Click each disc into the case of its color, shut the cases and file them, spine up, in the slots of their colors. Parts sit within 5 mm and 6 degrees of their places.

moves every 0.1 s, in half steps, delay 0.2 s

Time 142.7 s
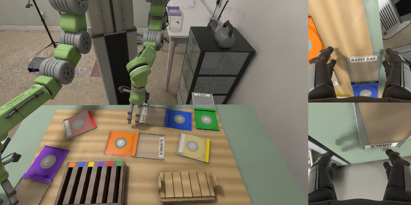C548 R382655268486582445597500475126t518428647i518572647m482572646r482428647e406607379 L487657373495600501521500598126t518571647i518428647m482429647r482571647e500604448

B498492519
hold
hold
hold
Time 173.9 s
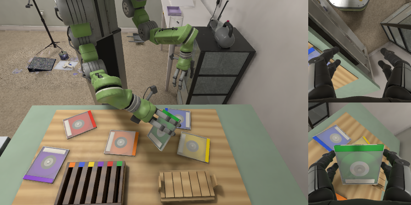C548 R511628334578563504539456419111t518435647i518562648m482562647r482435647e436618397 L547647421508599494561500579101t518559647i518442647m482441647r482559647e496607482

R401484424531518467500
R404486420531516467500
R408492418534514465500
R410496415536512463500
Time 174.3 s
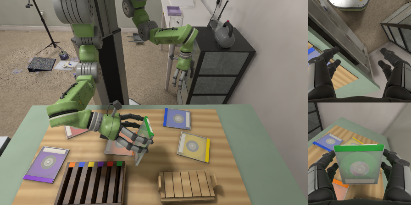C548 R491624317592540504518470406111t518435647i518562648m482562647r482435647e431617389 L547647420508599494561500579101t518559647i518442647m482441647r482559647e496607482

R419506409538510464500
R431516405538508462500
R458526417533506469500
R484532436524504478500
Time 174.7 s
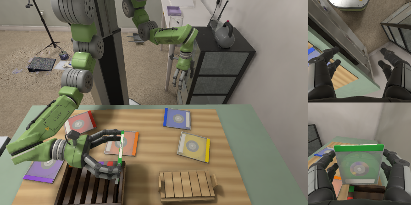C548 R474625298599511505506494400111t518435647i518562648m482562647r482435647e424613370 L547647420508599494561500579101t518559647i518442647m482441647r482559647e496607482

R499524466513502487500
R505510490
R504500502
hold
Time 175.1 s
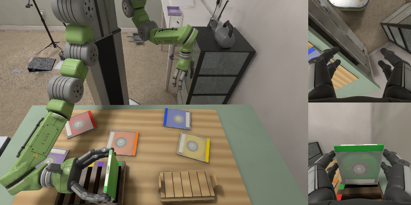C548 R472629288600499505505505400111t518435647i518562648m482562647r482435647e422610359 L547647420508599494561500579101t518559647i518442647m482441647r482559647e496607482

hold
hold
R502500502
hold
